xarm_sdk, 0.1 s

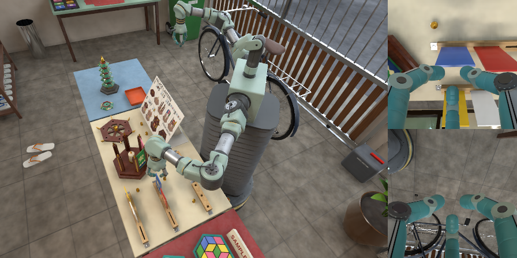R 530 -429 376, 0 0 -100, 44 -90 0, 24, tips 0 -20 147, 17 10 147, -17 10 147. L 347 500 187, 0 0 -100, -95 30 0, 24, tips 0 20 146, 17 -10 146, -18 -10 146. Base. Camera 77 1048 1241, 13 -64 -76, -96 -27 7
right.set_servo_cartesian([530.4, -429.3, 376.4, 179.9, 0.3, 25.8])
right.set_gripper_position(143)
right.move_thumb(0.0, -20.3, 146.8)
right.move_index(17.2, 9.8, 146.6)
right.move_middle(-17.2, 9.6, 146.7)
left.set_servo_cartesian([346.5, 499.8, 186.8, 180.0, 0.3, -107.4])
left.set_gripper_position(144)
left.move_thumb(0.0, 20.1, 146.4)
left.move_index(17.3, -10.0, 146.1)
left.move_middle(-17.6, -9.8, 146.3)
base.move(0.0, 0.0, 0.0)

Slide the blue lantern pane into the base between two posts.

right.set_servo_cartesian([531.0, -429.4, 376.0, 179.9, 0.4, 25.9])
right.set_gripper_position(145)
right.move_thumb(0.0, -20.5, 146.9)
right.move_index(17.4, 9.7, 146.8)
right.move_middle(-17.3, 10.1, 146.9)
left.set_servo_cartesian([344.0, 502.5, 163.5, 179.9, 0.2, -106.5])
left.set_gripper_position(145)
left.move_thumb(0.0, 20.2, 146.4)
left.move_index(16.7, -9.2, 146.0)
left.move_middle(-17.1, -9.6, 146.2)
